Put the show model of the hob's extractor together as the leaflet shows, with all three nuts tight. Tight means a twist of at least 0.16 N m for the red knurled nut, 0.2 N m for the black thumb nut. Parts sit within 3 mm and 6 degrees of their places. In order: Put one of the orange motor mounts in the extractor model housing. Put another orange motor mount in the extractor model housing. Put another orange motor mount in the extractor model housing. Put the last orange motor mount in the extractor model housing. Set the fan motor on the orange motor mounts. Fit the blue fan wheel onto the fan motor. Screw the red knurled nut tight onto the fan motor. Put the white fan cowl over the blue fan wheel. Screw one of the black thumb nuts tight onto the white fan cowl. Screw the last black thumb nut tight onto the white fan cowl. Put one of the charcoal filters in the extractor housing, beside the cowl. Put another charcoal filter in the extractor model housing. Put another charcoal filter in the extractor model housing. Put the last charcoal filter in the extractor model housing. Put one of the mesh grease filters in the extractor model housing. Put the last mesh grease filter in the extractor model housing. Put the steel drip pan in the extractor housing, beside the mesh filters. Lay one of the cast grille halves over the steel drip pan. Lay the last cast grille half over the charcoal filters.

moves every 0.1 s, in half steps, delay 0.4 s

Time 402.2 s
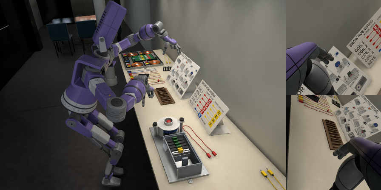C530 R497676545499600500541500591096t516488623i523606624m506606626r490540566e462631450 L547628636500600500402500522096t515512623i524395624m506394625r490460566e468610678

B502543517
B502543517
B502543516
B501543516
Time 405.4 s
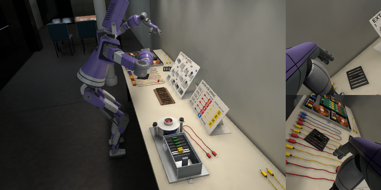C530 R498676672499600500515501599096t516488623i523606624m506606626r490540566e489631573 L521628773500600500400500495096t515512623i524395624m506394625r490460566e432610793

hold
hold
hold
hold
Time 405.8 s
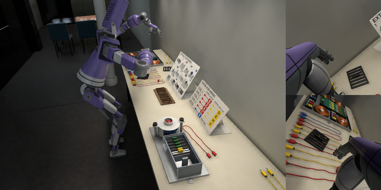C530 R497676672499600500515500599096t516488623i523606624m506606626r490540566e489631574 L520627773500600500400500495096t515512623i524395624m506394625r490460566e431610794

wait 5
R496506519t499506502i500496501m500498500
R494514540t499512502i500491501m500493500
R489524568t500516501i500487501m500488500
R486530586t500511500i500488500m500489500
R483534600t500508500i500489500m500488500
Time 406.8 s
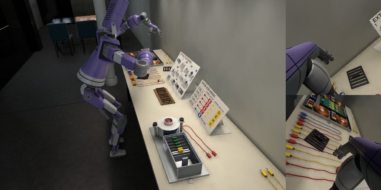C530 R497676672499600500515500599096t516488623i523605624m506606626r490540566e489631574 L520628773500600500400500495096t515512623i524395624m506394625r490460566e431610794

R484534602t500510500i500489500m500488500
R482536605t500513500i500489500m500488500e525536606
R482536605i500489500m500488500e517534608
R483536603t500509500i500488500m500488500e509532605
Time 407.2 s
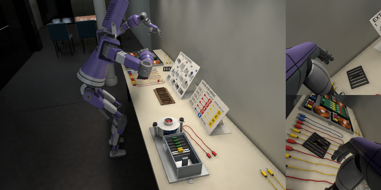C530 R495682686499600499515501599073t515504625i523590626m506594625r490540566e496637586 L520628773500600500400500495096t515512623i524395624m506394625r490460566e431610794

R483538603t500509500i500489500m500488500e500532603
R486540593502502497500t500509500i500494500m500494500e491528592
R486546578t500504500i500497500m500495500
R491546547t500502499i500498499m500498499
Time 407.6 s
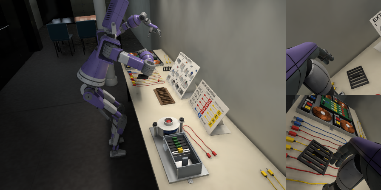C530 R492689708499600499515501599045t515517625i523576626m506578626r490540566e501645607 L520628773500600500400500495096t515512623i524395624m506394625r490460566e431610794

R498538520t500501500i500499500m500498500
R499524504t500501500m500499500
hold
hold
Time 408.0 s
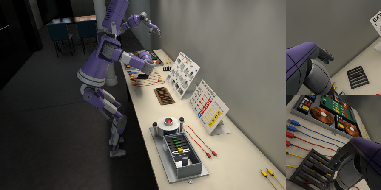C530 R489698726500600499516501599027t515526625i523567626m506568626r490540566e500651627 L520628773500600500400500495096t515512623i524395624m506394625r490460566e431610794

hold
hold
R497508510
R494518523
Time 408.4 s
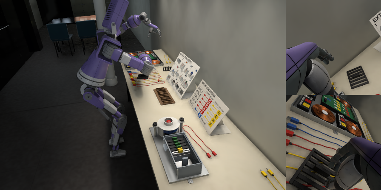C530 R488702727500600500516500599025t515526625i523566626m506567625r490540566e498654629 L520628773500600500400500495096t515512623i524395624m506394625r490460566e431610794

R490526527
R491530526
R496534517
R498534506
R500530500
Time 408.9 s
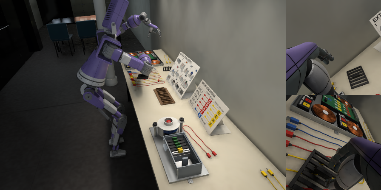C530 R488704730500600500516500599025t515526625i523566626m506567625r490540566e497655631 L520628773500600500400500495096t515512623i524395624m506394625r490460566e431610794

R498524499
R500514500
R500506500
hold
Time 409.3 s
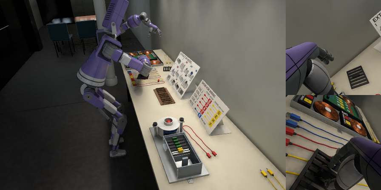C530 R487711733500600500516500599025t515527625i523566626m506567625r490540566e495658635 L520628773500600500400500495096t515512623i524395624m506394625r490460566e431610794

hold
Rt500506500i500494500m500495500 Lt500495501i500509501m500506500
Lt500489501i500515501m500511500
Rt500506500i500493500m500495500 Lt500489501i500514501m500512500
Rt500505500i500493500m500495500 Lt500487500i500512500m500512500
